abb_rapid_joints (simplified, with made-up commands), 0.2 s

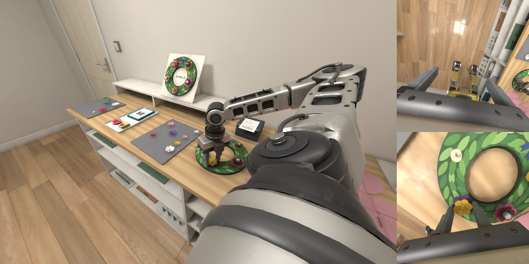R joints 54 106 -74 127 86 -69 54, 257 -423 39, 0 0 -100, -49 -87 0, 43. L joints 150 22 -120 83 -36 97 -130, 390 106 395, 0 0 -100, 0 -100 0, 110. Torso joints 376. Base. Head -56 35. Camera 89 -73 446, 46 -68 -57, -83 -56 0
T_ROB_R: MoveAbsJ [53.6,105.7,-73.7,127.4,85.9,-69.3,53.5], v10, fine, tool0;
T_ROB_R: g_MoveTo 43.3;
T_ROB_L: MoveAbsJ [150.4,21.7,-119.5,83.5,-36.4,97.3,-129.8], v10, fine, tool0;
T_ROB_L: g_MoveTo 110.0;
Set_torso [376.0];
Set_base [0.0,0.0,0.0];
Set_head [-56.0,35.1];

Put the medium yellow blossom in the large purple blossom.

T_ROB_R: MoveAbsJ [53.2,105.4,-74.1,127.3,85.2,-68.6,53.8], v30, fine, tool0;
T_ROB_R: g_MoveTo 40.6;
Set_head [-55.9,35.1];
